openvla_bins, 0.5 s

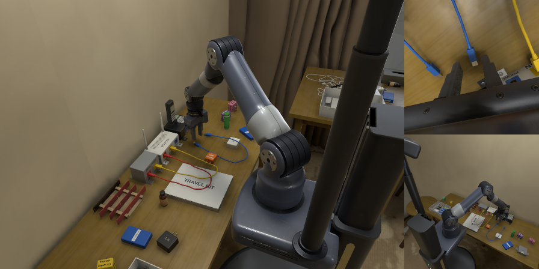R -24 3 1374, 4 80 60, -68 46 -56, 34. Base. Camera 894, -4 -80 -60

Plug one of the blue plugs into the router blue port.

130 159 151 128 128 128 78 128 128 128
